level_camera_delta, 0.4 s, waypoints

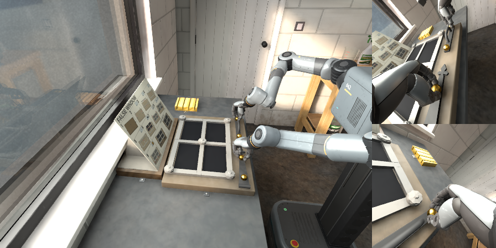R 296 690 1058, 0 100 1, -38 -1 92, 16, tips 17 31 123, 25 63 124, 6 64 124, -14 43 56. L 254 691 732, 0 100 0, 54 0 -84, 16, tips 17 -30 123, 25 -64 124, 6 -62 124, -14 -43 56. Base. Camera 718, -1 57 82, 100 1 0

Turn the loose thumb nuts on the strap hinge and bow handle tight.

R501500501500496500487t500499500i500501500m500501500r500499501 L501500501500496500499t500501499i500499500m500499500r500500501 B500500500
